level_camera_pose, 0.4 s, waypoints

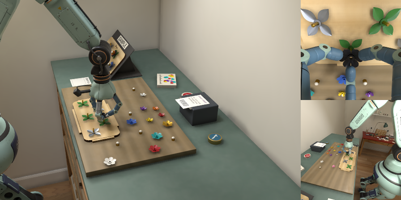R -165 699 1120, 0 100 1, 19 -1 98, 29, tips 0 -23 133, 19 11 133, -19 11 132. Base. Camera 761, 0 49 87, 100 -1 0
R459675530500600501519499598029t500500500i500500500m500500500 B500500500

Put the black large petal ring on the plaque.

R459677530500600501519499598014t500504498i496497498m505498498
